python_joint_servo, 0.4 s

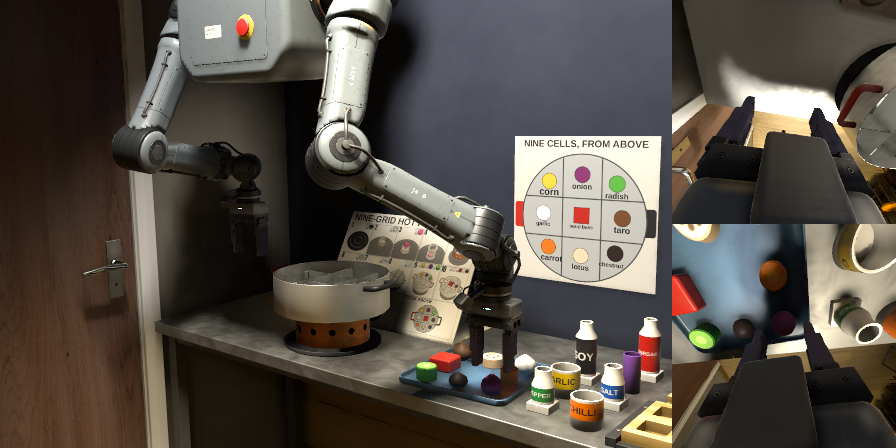R joints -31 6 37 86 -44 -55 4, 124 -467 68, 0 0 -100, 5 -100 0, 54. L joints -36 -1 17 121 -66 -80 51, 184 265 197, 0 0 -100, -1 -100 0, 80. Torso joints 770. Base. Camera -1078 -1147 540, 74 66 -15, 66 -75 -3
right.servo_j([-0.549, 0.106, 0.654, 1.505, -0.763, -0.967, 0.077])
right.gripper.move(0.054)
left.servo_j([-0.623, -0.018, 0.292, 2.106, -1.154, -1.398, 0.887])
left.gripper.move(0.080)
torso.move(0.770)
base.move(0.000, 0.000, 0.000)

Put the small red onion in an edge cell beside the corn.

right.servo_j([-0.541, 0.124, 0.612, 1.446, -0.694, -0.927, 0.043])
